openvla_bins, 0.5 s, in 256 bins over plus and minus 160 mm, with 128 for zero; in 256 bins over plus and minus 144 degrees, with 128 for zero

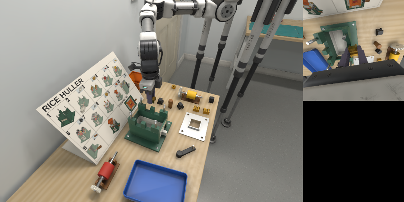R -1 -11 680, 4 71 70, 33 -67 67, 24. Base. Camera 614, -2 -72 -69

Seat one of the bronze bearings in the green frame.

118 137 125 128 130 130 0 128 128 128
